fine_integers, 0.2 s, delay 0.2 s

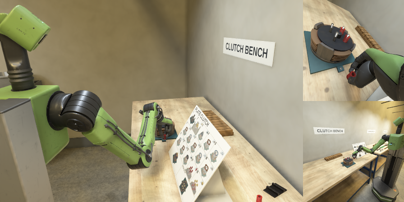R 601 -348 61, 1 0 -100, 81 -59 1, 10, tips 15 35 124, 24 61 125, 6 58 125, -10 41 57. Base. Camera -510 -504 646, 93 19 -32, 18 -98 -5
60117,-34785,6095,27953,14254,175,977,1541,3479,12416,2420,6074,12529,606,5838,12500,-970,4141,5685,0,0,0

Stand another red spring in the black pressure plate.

65421,-31797,13519,27021,16155,-67,0,1635,4452,12105,2287,5431,12337,588,5358,12248,-1021,4266,5581,0,0,-5
